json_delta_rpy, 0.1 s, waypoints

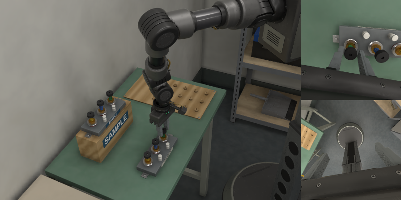R 305 -81 478, 0 0 -100, 0 -100 0, 110. L 101 604 72, 0 0 -100, -54 84 -1, 34. Base. Camera -889 1000 1125, 72 -26 -64, -37 -93 -5

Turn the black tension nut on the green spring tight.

{"right": {"position": {"x": 0.0, "y": -0.1, "z": 0.0}}, "left": {"position": {"x": 0.0, "y": -1.0, "z": 0.1}, "rotation": {"roll": 0.0, "pitch": 0.0, "yaw": -0.2}, "grip": 0.14}, "base": {"forward": 0.5, "left": 0.2, "turn_left": 0.0}}
